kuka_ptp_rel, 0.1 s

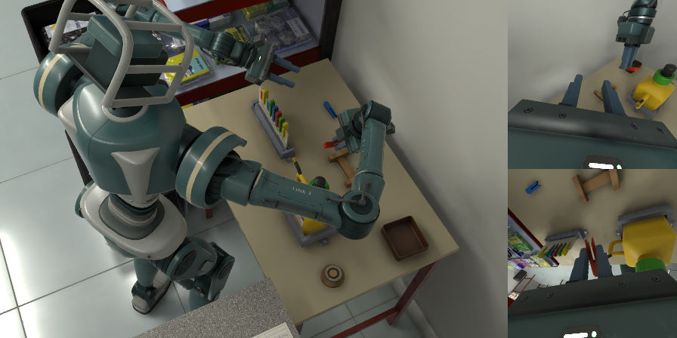R joints 77 76 -84 99 -74 74 57, 429 -348 226, 3 37 -93, -60 -74 -31, 15. L joints 76 20 -87 101 -132 24 13, 480 -156 325, 35 -87 -35, -92 -25 -29, 36. Torso joints 457. Base. Camera -467 -661 1596, 43 29 -86, 57 -82 1

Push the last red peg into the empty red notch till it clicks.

R: PTP_REL {A1 2.22, A2 -1.95, A3 -1.79, A4 -1.46, A5 2.46, A6 -0.59, A7 3.70}
R: GRIP(0.0)
L: PTP_REL {A1 -0.01, A2 -0.03, A3 -0.03, A4 -0.07, A5 0.01, A6 -0.04, A7 -0.02}
